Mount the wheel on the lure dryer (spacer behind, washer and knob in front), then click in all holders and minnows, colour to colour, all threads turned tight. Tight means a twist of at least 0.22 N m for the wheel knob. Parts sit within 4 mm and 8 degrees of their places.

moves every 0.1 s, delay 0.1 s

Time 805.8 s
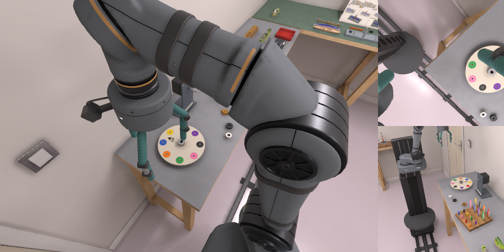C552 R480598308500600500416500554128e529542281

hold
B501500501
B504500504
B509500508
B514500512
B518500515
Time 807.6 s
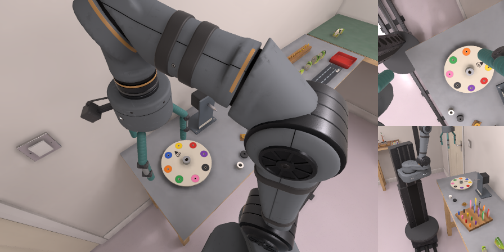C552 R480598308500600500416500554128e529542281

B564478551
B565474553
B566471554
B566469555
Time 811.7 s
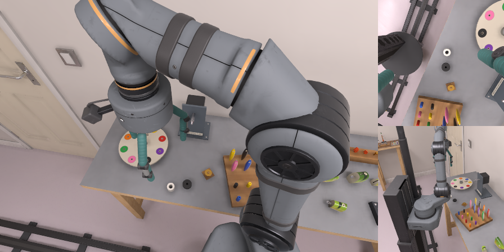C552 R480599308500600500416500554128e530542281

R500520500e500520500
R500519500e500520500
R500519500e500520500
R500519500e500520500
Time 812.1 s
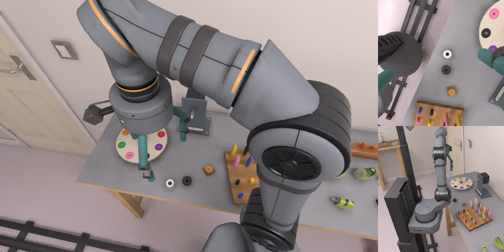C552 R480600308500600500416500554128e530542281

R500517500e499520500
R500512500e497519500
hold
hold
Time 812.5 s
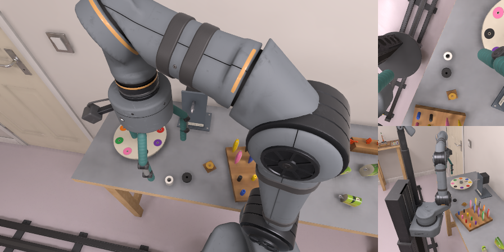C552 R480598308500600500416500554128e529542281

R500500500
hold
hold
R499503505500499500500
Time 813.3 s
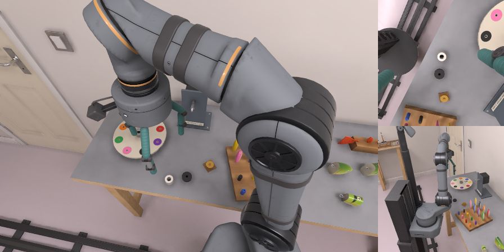C552 R479603315500600500411500546128e527543283

R496551520500477501500
R499554504501476501460
R503555489501476501460
R507554482501477501460
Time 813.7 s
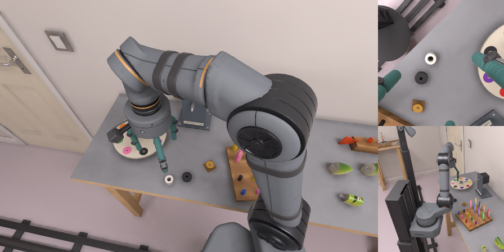C552 R478626320501600500401501513108e526546288

R509553482500479501460
R508547489500487501460
R506538496500495501460
R504526500
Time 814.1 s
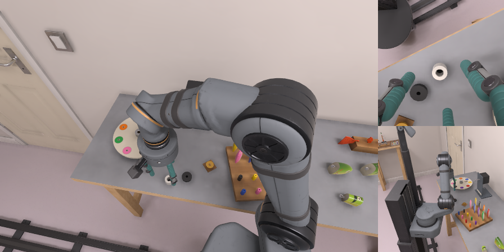C552 R481647314501600500401501488072e527548288

R502515500
R500507500
hold
hold
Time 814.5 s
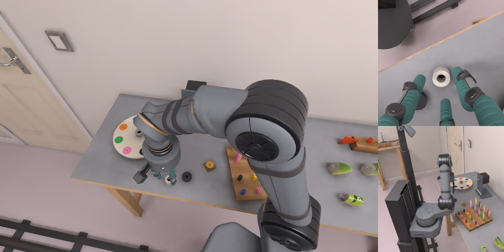C552 R481653314500600500401500488046e526549290

hold
R501505500
R501511501500500500493
R500517501
R500519500
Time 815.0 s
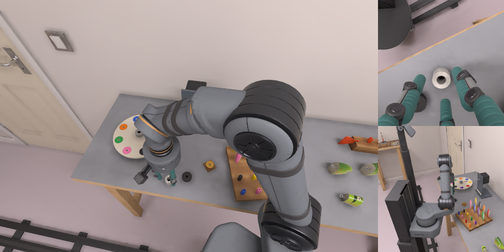C552 R482656314500600500401500488046e525550290

R500515500
R500509500500500501461
R500504500
R500502500
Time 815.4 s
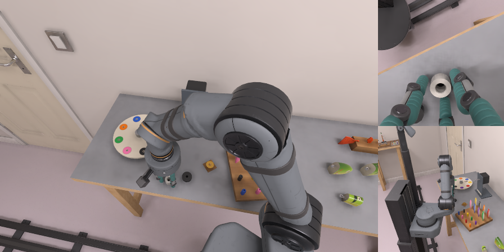C552 R482662314500600500401500488036e522552292

R500501500
hold
hold
R500496500
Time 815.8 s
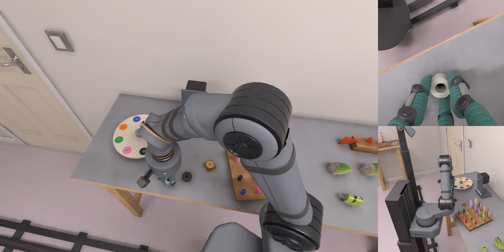C552 R481662315499600500401499488027e522552292

R501490500501499499500
R501483502506497498500
R502479505512494497500
R505477508518492495500
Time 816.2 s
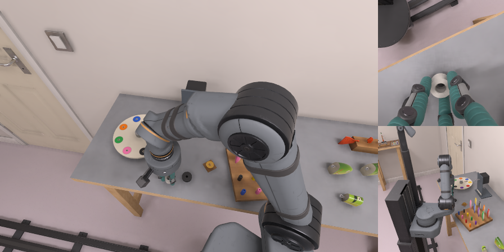C552 R482658315500600504401501486027e524550289

R508477513523490494500
R510479518524490492500
R511481521524490491500
R511482522525490490500
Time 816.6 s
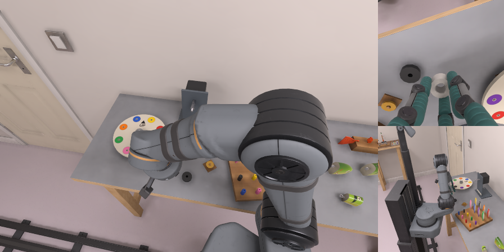C552 R485649320506594534404515475027e527546281

R510481522525490490500
R509480522524491489500
R509480522524492487500
R509481523524493487500
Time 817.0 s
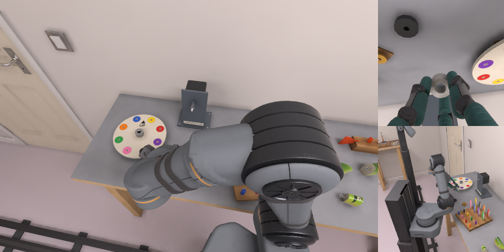C552 R490640330511574566413539471027e525546276

R509482523524494487500
R510484524524495486500
R511485524524496485500
R511487523524496485500
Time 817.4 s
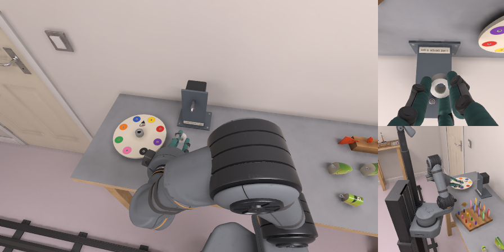C552 R494633340516544588425564481027e515551274

R511489522522497486500
R511492520519498488500
R510495518515499490500
R507497514510500493500
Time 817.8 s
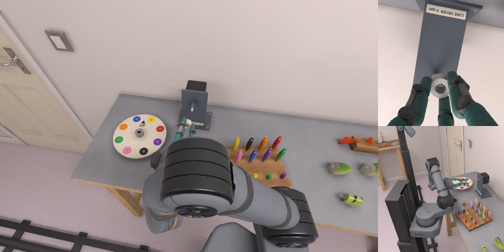C552 R498628349517511598441580501027e501563276

R505498510505500496500
R503499505
hold
hold
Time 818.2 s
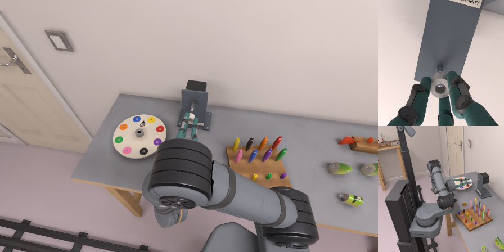C552 R501627354517500599446584509027e497568280

R500500500
R500500501
R501499505
R502499508
R502499510
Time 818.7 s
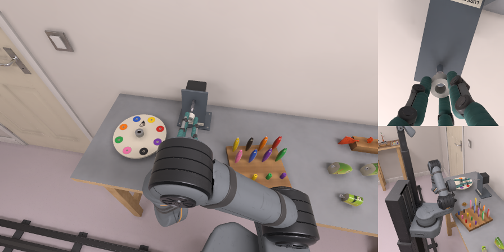C552 R501627355517500599446584509027e498568280

R502499510
R502500510
R502500509500500500500
R502500509
